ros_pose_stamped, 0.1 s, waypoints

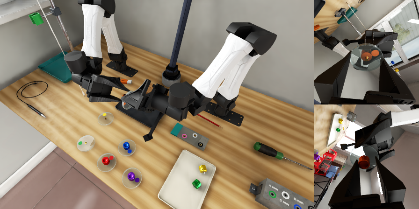R 339 -6 190, 1 100 1, -65 0 76, 40. L 345 18 186, -2 -100 -1, 65 -2 76, 69. Camera 618 312 634, -53 -35 -77, -54 84 -1
right_pose: {position: {x: 0.3386, y: -0.0058, z: 0.1900}, orientation: {x: -0.242, y: 0.661, z: 0.666, w: 0.248}}
right_gripper: {position: 0.0399}
left_pose: {position: {x: 0.3451, y: 0.0181, z: 0.1856}, orientation: {x: 0.667, y: 0.241, z: -0.253, w: 0.658}}
left_gripper: {position: 0.0686}

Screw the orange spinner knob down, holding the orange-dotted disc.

right_pose: {position: {x: 0.3397, y: -0.0046, z: 0.1877}, orientation: {x: -0.444, y: 0.546, z: 0.549, w: 0.451}}
right_gripper: {position: 0.0390}
left_pose: {position: {x: 0.3447, y: 0.0185, z: 0.1859}, orientation: {x: 0.550, y: 0.442, z: -0.450, w: 0.547}}
left_gripper: {position: 0.0589}
